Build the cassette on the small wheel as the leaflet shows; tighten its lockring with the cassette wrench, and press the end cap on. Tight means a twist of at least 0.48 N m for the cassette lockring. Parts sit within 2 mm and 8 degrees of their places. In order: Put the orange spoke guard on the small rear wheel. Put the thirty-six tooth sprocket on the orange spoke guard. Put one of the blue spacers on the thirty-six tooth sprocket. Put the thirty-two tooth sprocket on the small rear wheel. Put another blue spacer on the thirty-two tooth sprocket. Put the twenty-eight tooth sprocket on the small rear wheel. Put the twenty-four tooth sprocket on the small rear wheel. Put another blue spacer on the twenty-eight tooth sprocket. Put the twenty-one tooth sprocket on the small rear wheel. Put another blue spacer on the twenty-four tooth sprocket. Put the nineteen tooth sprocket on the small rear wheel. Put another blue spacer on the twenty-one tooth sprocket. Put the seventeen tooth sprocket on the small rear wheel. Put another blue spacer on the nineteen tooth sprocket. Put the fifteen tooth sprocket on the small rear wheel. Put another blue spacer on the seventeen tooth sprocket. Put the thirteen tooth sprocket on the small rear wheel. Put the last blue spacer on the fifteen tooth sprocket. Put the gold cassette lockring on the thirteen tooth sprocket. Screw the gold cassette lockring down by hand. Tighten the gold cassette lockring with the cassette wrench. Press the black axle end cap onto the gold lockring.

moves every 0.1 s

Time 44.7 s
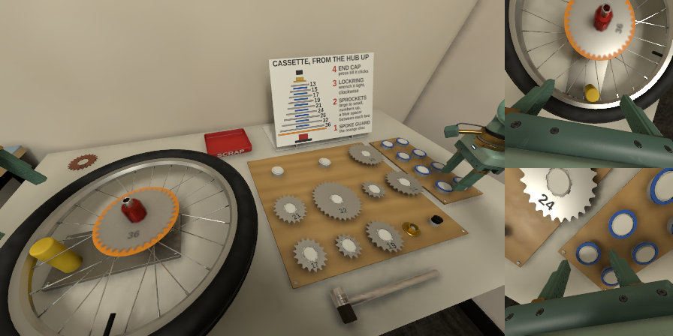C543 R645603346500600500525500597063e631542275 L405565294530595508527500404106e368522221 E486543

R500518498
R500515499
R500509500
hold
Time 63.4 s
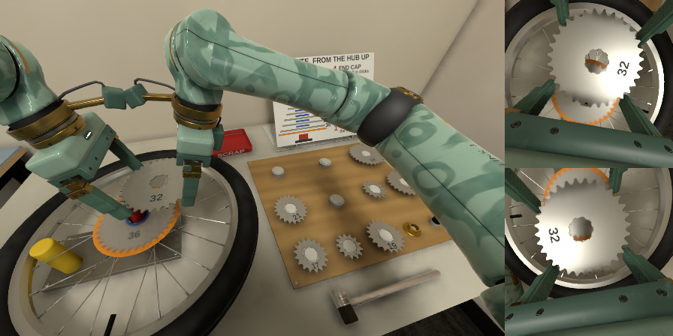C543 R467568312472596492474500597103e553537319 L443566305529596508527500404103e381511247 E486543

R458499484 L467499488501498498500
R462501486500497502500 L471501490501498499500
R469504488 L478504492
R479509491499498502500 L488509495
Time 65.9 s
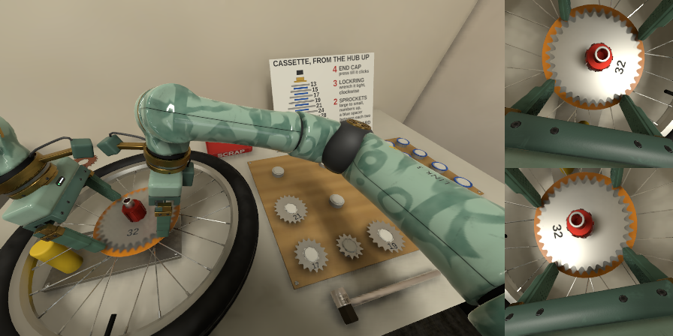C543 R454585307470595491471500596104e540549317 L427584299530595508529500404105e371525235 E486543

R505488500 L496483498
R504477500 L497469499
R502465500 L496459499e503481494
R504460501 L490457497500500501497
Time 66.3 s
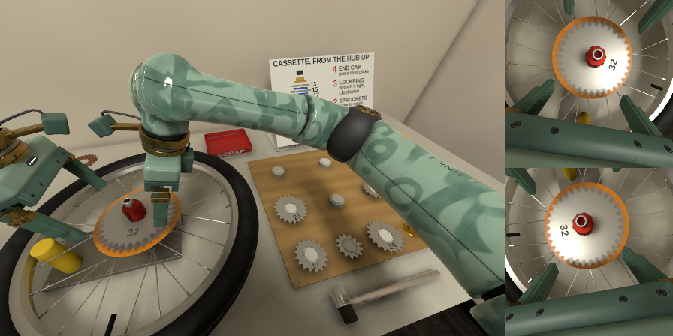C543 R455575307470595491471500596104e541544317 L425571299530595509529500404105e371521233 E486543

R517466504500501499500 L470469493
R533480509500503498496 L453485490
R547498514500504497500 L452496491
R557512517500505497497e552509505 L462499492
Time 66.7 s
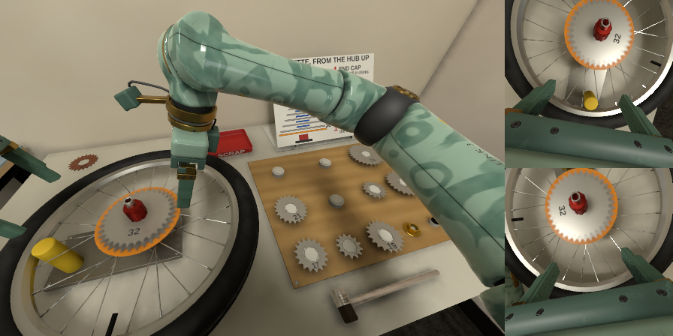C543 R470569312472596493475500597097e552537319 L408565295530595509529500404102e369522224 E486543

R563519519500506497500e557515501 L479500495
R564520519499506496497e558514496
R564520518499505496500e557512491
R564520517500505496497e555512487 L500501499
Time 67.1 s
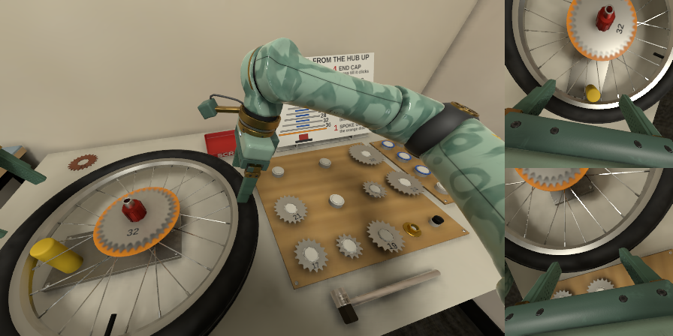C543 R496577320475597494483501599091e576542318 L405564294530595509529500404102e368523221 E486543

R564518518500505496500
R564514519500505496496
R565511519500505496500
R566509519500506495497
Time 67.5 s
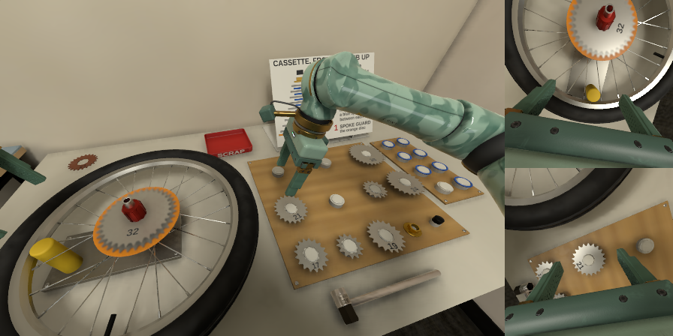C543 R519581327479598496489502599087e598545310 L405564294529595509529500404102e368523221 E486543

R566508519500506495500
R566507519500505496497
R566507518500505496500
R566507518500506496497
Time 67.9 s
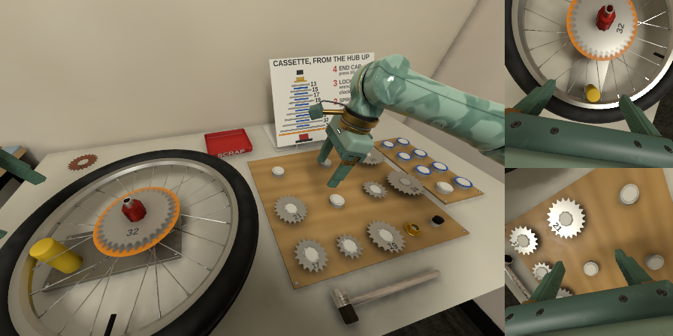C543 R549585336484599498498502600078e614545298 L405565294529595509529500404102e368523221 E486543

R566507519500506496500
R566507519500505496497
R566507519500505496500
R566507519501506496497
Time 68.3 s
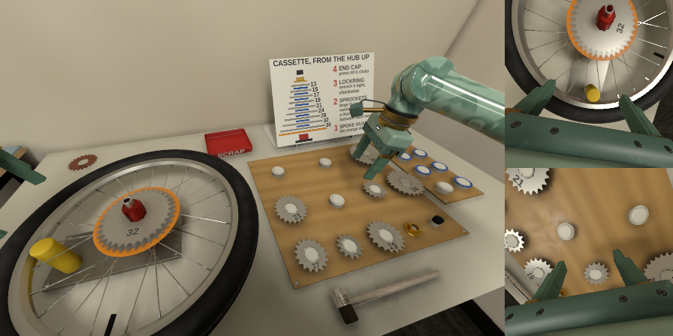C543 R573587344488599498505503600075e623545288 L405565294529595509529500404102e368523221 E486543

R566507519501506496500
R566507518500506496497
R566506519500505496500
R566507519501505496497
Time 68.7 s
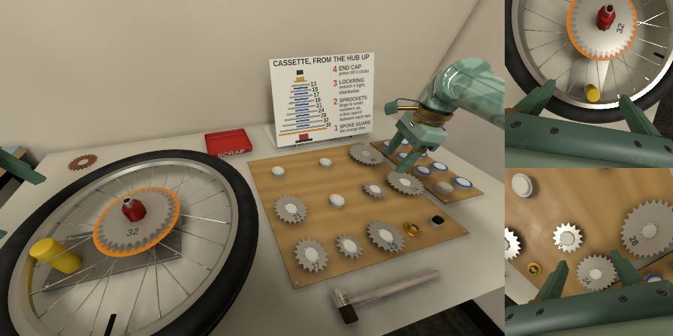C543 R604590353492600499514502599066e626544284 L405565294529595509529500404102e368523221 E486543

R565507519501506496500
R565507518501506495497
R563506518501505495500
R559506518501505496500
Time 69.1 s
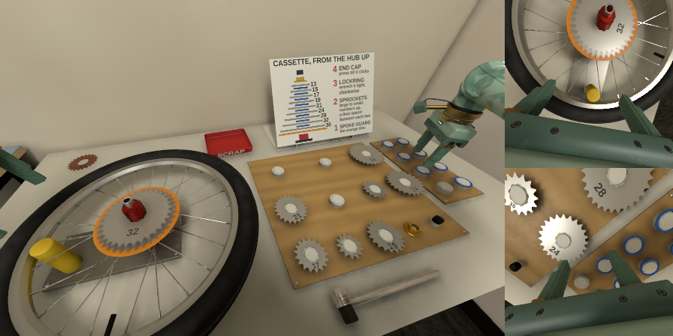C543 R630593361497600500521501598063e622546289 L405564294529595509529500404102e368523221 E486543

R546505514500504497500
R531504509500503497500
R516502504
hold
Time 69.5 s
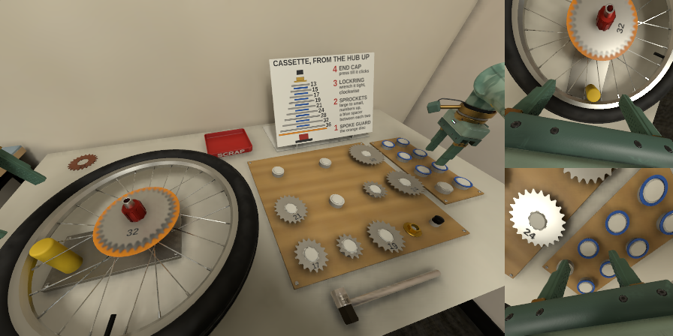C543 R641594364498600500525501597063e615545297 L405565294529595509529500404102e368523221 E486543

hold
hold
hold
hold
R500511499
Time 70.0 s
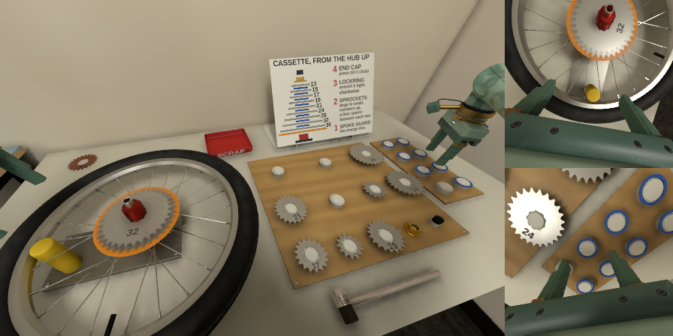C543 R641594364499600500525500597063e615545297 L405565294529595509529500404102e368523221 E486543

R499523498
R499526498
R500521499
R500517499
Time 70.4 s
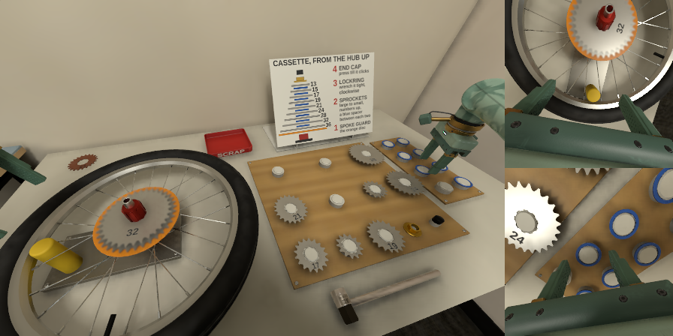C543 R641603364500600500525500597063e615549296 L405564294529595509529500404102e368523221 E486543

R499515499
R500509500
hold
hold
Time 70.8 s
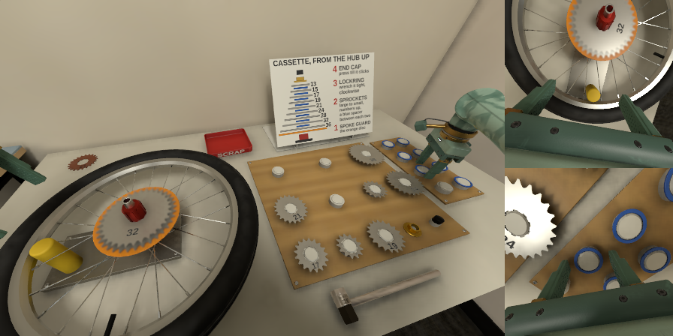C543 R641608364499600500525500597063e615551296 L405565294529595509529500404102e368523221 E486543

hold
R500499499500500499473
hold
hold
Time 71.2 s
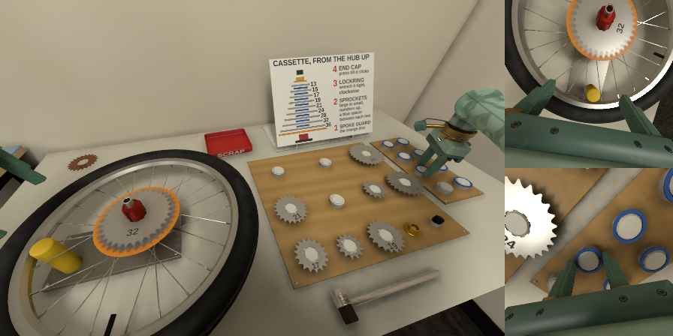C543 R641608364500600500525500597043e616551296 L405565294529595509529500404102e368523221 E486543

hold
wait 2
R500489500500500500490
R499478499
R491463497e509485491
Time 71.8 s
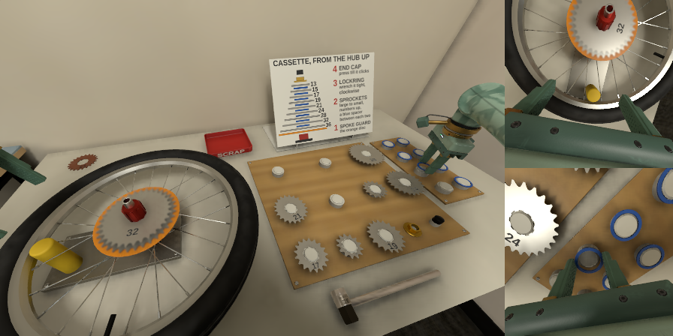C543 R641603364500600500525500597043e616549295 L405565294529595509529500404102e368523221 E486543

R480455494
R462462488
R446476483
R436488480
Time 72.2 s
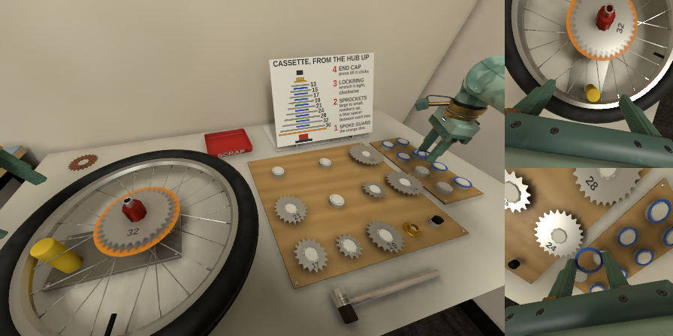C543 R626589360502600501525499597043e623545288 L405565294529595509529500404102e368523221 E486543

R434492480499500502500
R433494480
R433494479
R433494479
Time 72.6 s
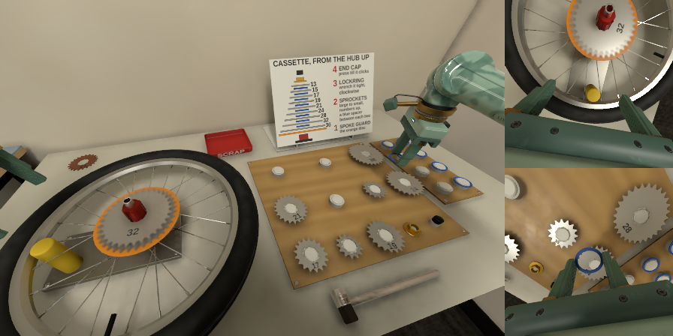C543 R603587352501600501525499597043e625544285 L405565294529595509529500404102e368523221 E486543

R433493480
R433494480
R432494480
R432494480e479493526
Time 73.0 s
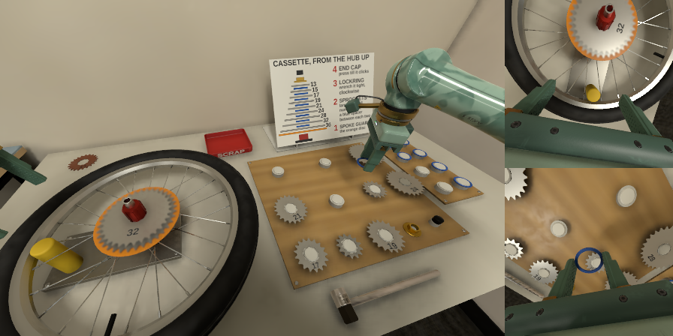C543 R572584343501600501525499597043e620544292 L405565294529595509529500404102e368523221 E486543

R433493480499500501500e475493528
R433493480
R433494480
R433494480
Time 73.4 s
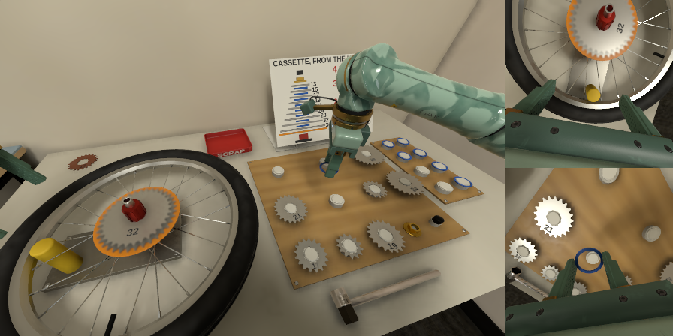C543 R544581335501600501525499597043e607541304 L405565294529595509529500404102e368523221 E486543

R433493480499500501500
R433492480
R433491480
R433490480e442489520
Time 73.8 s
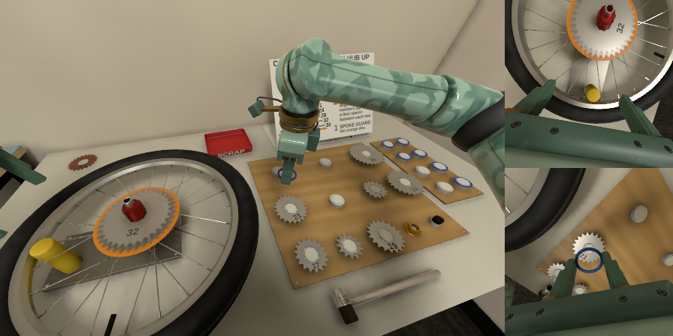C543 R520579328501600500526500597043e587535315 L405565294529595509529500404102e368523221 E486543

R433490480e439490515
R434489480e438490510
R434488480
R434489480
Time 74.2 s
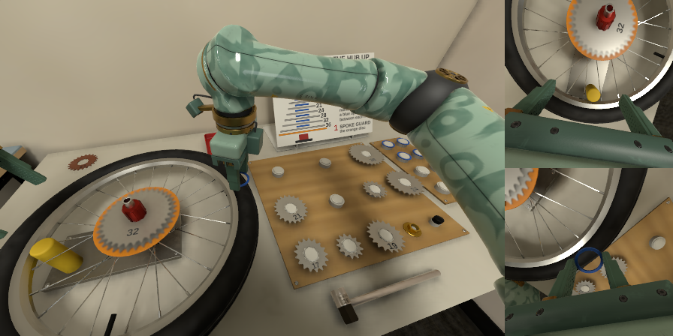C543 R493574320501600500526499597043e560530319 L405565294529595509529500404102e368523221 E486543

R433488480
R434488480500500501500
R434488480e436494481
R435489481
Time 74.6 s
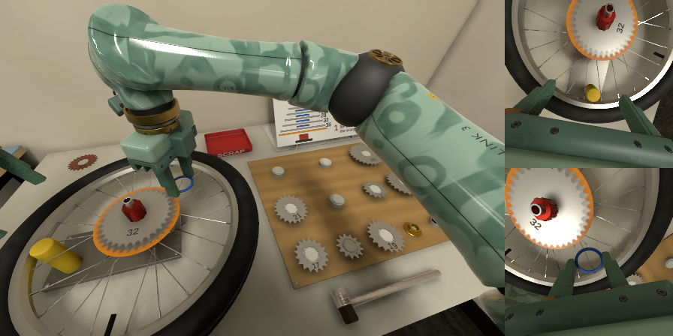C543 R462569311501600500526500597043e533524313 L405564294529595509529500404102e368523221 E486543

R439491482
R453501486500499502500
R469512490
R485520496500500501500
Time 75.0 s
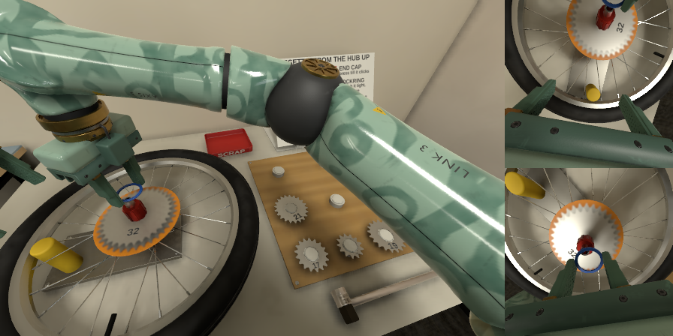C543 R443569305500600500525500597043e514525303 L405564294529595509529500404102e368523221 E486543

R494521499
R499515499
hold
hold
